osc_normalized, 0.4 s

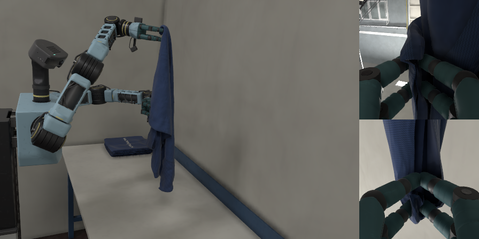R 513 -96 1721, 77 -63 -8, 63 77 0, 0, tips 19 -4 131, 19 5 132, -19 7 131, -19 -9 133. L 492 -104 1403, -24 -97 0, 97 -24 -1, 0, tips 17 5 132, 19 -11 133, -19 -7 132, -19 7 132. Base. Camera 53 -1367 1750, 40 88 -27, 92 -39 9

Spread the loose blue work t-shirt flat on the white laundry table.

[0.001, -0.007, 0.000, 0.000, 0.000, 0.000, 1.00, 0.000, 0.000, 0.000, 0.000, 0.000, 0.000, 0.000, 0.000, 0.000, 0.000, 0.000, 0.000, 0.001, -0.006, -0.001, 0.000, 0.000, 0.000, 1.00, 0.000, 0.000, 0.000, 0.000, 0.000, 0.000, 0.000, 0.000, 0.000, 0.000, 0.000, 0.000, 0.000, 0.004, -0.308]
